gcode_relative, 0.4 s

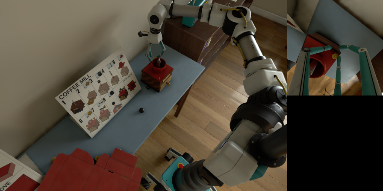R 649 -276 124, 0 0 -100, 14 -99 0, 39, tips 0 -22 199, 20 12 199, -18 28 200. Base. Camera 149 320 919, 36 -38 -85, -70 -72 3

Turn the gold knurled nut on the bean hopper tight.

G91 G1 X-19.2 Y-48.7 Z0.5 A-0.1 B0.3 C-19.6 S32.5
M100 (middle) 0.8 -1.7 0.0
M100 (base) 0.5 1.2 0.2
